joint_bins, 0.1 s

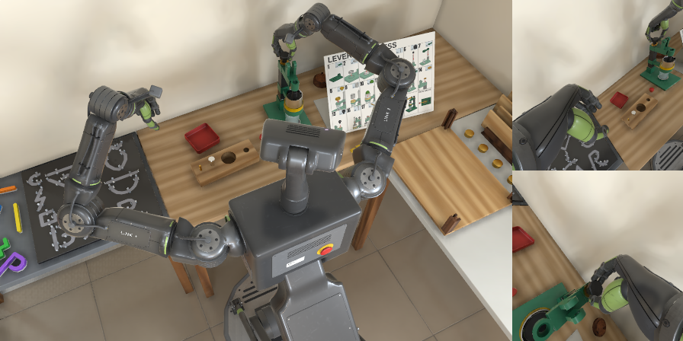R joints 116 47 -102 75 102 -64 5, 605 -264 280, 1 0 -100, 92 39 1, 26, tips 12 25 124, 24 65 126, 5 67 125, -10 40 62, -21 40 55. L joints 103 56 -45 105 100 -103 44, 398 225 412, -6 -25 -97, -96 26 -1, 35, tips 16 -21 125, 21 -72 125, 5 -72 125, -13 -72 122, -27 -75 109. Torso joints 334. Base. Camera -429 274 1309, 52 -21 -83, -41 -91 -3

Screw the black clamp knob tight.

133 123 121 134 110 121 173 29 129 129 127 128 128 128 128 128 128 128 128 127 128 128 127 128 128 128 128 128 128 128 95 128 128 128 128 128 128 128 128 128 128 128 128 128 128 128 128 128 128 128
